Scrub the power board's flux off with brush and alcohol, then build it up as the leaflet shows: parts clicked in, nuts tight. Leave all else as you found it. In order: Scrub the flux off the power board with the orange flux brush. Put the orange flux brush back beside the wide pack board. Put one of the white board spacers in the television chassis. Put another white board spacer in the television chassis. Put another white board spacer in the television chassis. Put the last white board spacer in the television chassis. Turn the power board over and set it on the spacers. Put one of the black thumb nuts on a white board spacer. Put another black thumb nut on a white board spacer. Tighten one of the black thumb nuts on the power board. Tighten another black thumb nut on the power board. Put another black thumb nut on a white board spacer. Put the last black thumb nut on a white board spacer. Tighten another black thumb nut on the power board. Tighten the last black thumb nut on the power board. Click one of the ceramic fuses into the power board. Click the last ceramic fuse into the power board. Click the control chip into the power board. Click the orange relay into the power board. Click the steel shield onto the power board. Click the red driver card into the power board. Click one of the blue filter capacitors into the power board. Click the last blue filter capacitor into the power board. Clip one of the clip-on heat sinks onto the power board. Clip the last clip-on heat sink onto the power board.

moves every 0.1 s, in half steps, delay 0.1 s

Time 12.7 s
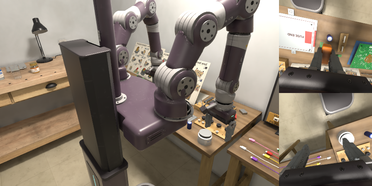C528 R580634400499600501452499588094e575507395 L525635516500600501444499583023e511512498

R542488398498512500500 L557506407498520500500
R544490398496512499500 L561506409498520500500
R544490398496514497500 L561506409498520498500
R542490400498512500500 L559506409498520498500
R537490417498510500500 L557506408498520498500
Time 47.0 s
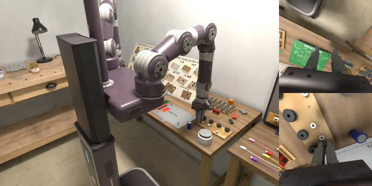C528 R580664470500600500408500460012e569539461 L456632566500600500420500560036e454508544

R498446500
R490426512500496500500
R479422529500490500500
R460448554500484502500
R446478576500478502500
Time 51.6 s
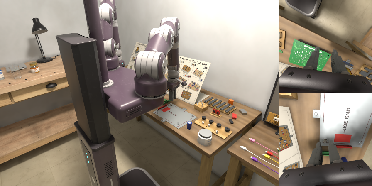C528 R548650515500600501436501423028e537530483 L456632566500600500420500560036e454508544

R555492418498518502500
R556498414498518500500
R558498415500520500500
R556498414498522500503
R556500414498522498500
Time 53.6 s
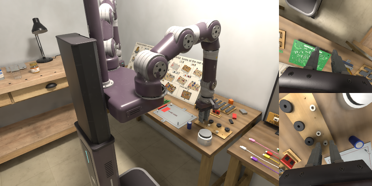C528 R583662464500600500409500460025e571538456 L456632566500600500420500560036e454508544

R499512496
hold
hold
R500498500500500500475
hold
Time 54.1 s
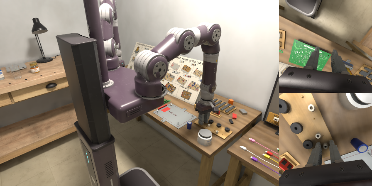C528 R583665464500600500409500460020e572539456 L456632566500600500420500560036e454508544

hold
hold
R498494498
R498474498
R495456503
R480456531
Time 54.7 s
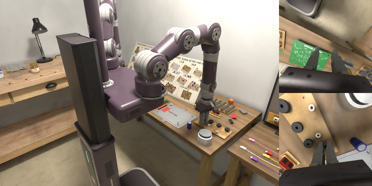C528 R583660465500600500409500460011e570534456 L456632566500600500420500560036e454508544

R465468561500502500500
R456482576
R456492577502502500500
R468508555
R481522529502502502500
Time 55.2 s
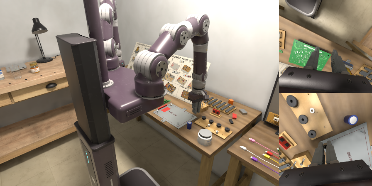C528 R574655482501600500408501461011e559532468 L456632566500600500420500560036e454508544

R492518509
hold
hold
R498498498
hold
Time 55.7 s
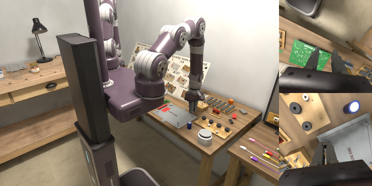C528 R572658484500600500408500462011e559534469 L456632566500600500420500560036e454508544

hold
R500502498
R501504496
R501506494
R501508496
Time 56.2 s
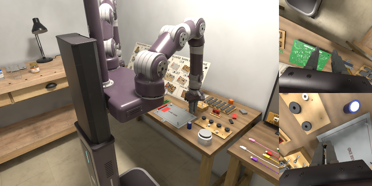C528 R572659484500600500408500461011e559535469 L456632566500600500420500560036e454508544

R500510498
R500510498500500498500
R500510498
R498510498
R498510498
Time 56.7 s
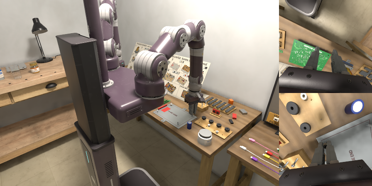C528 R572662484500600500408500462011e560538470 L456632566500600500420500560036e454508544

R500510498
R500510498
R498510498
R498508498
R500506498
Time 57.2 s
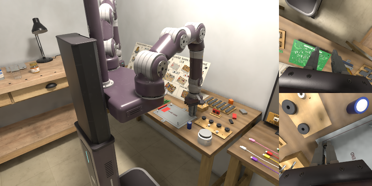C528 R572665484501600500408500462011e560541470 L456632566500600500420500560036e454508544

hold
hold
R498500498500500500511
hold
hold
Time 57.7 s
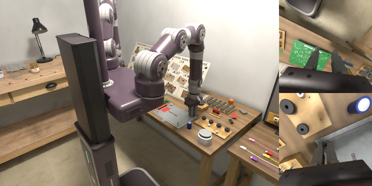C528 R572666484500600500408500462022e560542471 L456632566500600500420500560036e454508544

hold
R500496498
R501478496
R503458494500504500503
R517456473500522500500
R534466447500544500505
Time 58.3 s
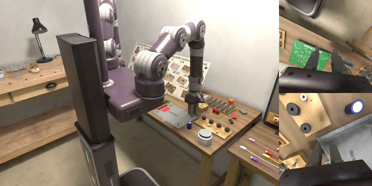C528 R574659481501600500405501468025e561535468 L456632566500600500420500560036e454508544

R545478431500558502500
R550490424500564502504
R550496422500564500500
R547496427500562500500
R534508447498546500500
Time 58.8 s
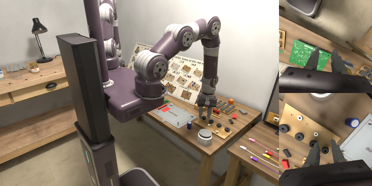C528 R587656462499600501403499525034e571532452 L456632566500600500420500560036e454508544

R518522469498524500500
R506518487498510498500
hold
R500498498500500500500
hold
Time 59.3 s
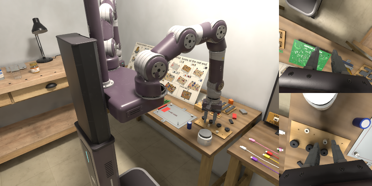C528 R590659458500600500407500536034e574535449 L456632566500600500420500560036e454508544

hold
R499510496500500498487
R499520496
R501522496
R500520498
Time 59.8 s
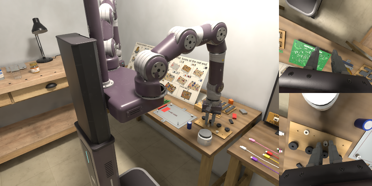C528 R590663458500600500407500536021e575538449 L456632566500600500420500560036e454508544

R498512498
hold
hold
R500498498502500500479
hold
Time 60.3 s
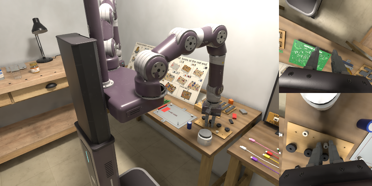C528 R590665458500600500407500536011e575540449 L456632566500600500420500560036e454508544

R500498498500500500500
R498498500
R498494500
R500474498
R498450498
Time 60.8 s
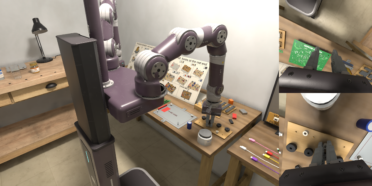C528 R590662458500600500407500536012e575538449 L456632566500600500420500560036e454508544

R486430500500498500500
R469422505500494500500
R439444510500490502500
R413476511500486502500
R400492513500484502500
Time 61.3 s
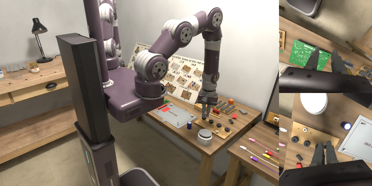C528 R575647460501600501404501528012e566522452 L456632566500600500420500560036e454508544

R400498515500484502500
R400498515500484502500
R402502513500484502500e454502555 Le500500498
R415520509500486502500
R434540507502488502500
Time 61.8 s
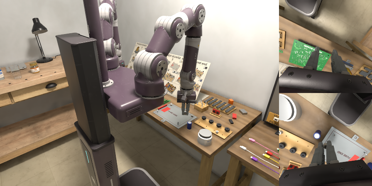C528 R552649464501600499401501516012e553523466 L456632566500600500420500560036e454508544

R465548502
R488546498502498500500
R497528495
R498508498
hold
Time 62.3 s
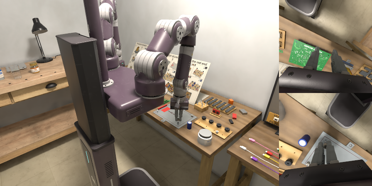C528 R547658465500600500401500513012e553532471 L456632566500600500420500560036e454508544

hold
R500500498
R501504496
R501508496
R501510496
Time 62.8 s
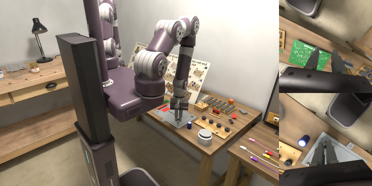C528 R547659464500600500401500513012e553533471 L456632566500600500420500560036e454508544

R501510496
R498510498
R498510498
R498508498
R500508498
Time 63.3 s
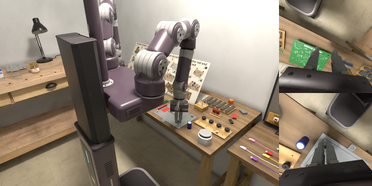C528 R547662464500600500401500513012e554536471 L456632566500600500420500560036e454508544

R500510498
R498512498
R498510498
R498510498
R500510498
